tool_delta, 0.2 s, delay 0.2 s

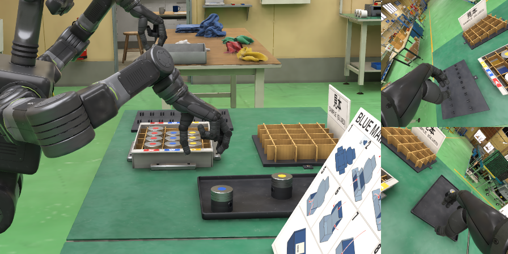R 24 385 1265, 3 100 0, 99 -3 10, 59, tips 15 10 124, 24 84 126, 6 83 126, -10 41 66, -21 39 60. L -126 228 1873, 0 100 0, -99 0 -17, 13, tips 15 -32 124, 23 -61 125, 6 -61 125, -10 -40 65, -21 -39 60. Base. Camera 486, 0 26 97, 100 2 0

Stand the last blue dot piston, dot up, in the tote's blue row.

R407521512500499518501t500500500i500500500m500500500r500500500l500500500 L500500500500500500500t500499500i500500500m500500500r500500501l500500499 B500500500
